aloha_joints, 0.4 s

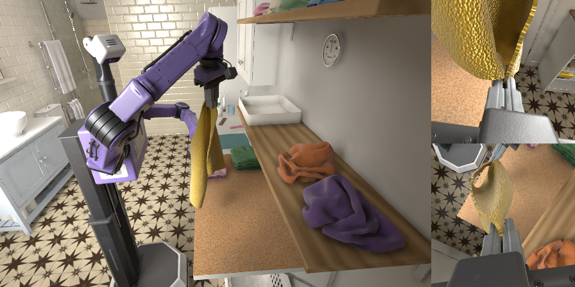R joints 152 44 63 74 19 -147 -36, 443 -259 1428, 1 25 -97, 76 63 17, 7. L joints 75 35 91 115 99 32 135, 383 -125 1082, -9 -90 -42, -99 11 -2, 4. Torso joints 838. Base. Camera 375 -940 1647, 10 88 -47, 99 -13 -3
[1.306, 0.607, 1.592, 2.005, 1.724, 0.566, 2.356, 0.04, 2.659, 0.772, 1.106, 1.299, 0.335, -2.559, -0.622, 0.07, 0.838, 0.000, 0.000, 0.000]

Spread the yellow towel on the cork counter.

[1.499, 0.722, 1.522, 2.093, 1.629, 0.737, 2.452, 0.04, 2.671, 0.929, 1.100, 1.497, 0.128, -2.418, -0.573, 0.04, 0.838, 0.000, 0.000, 0.000]
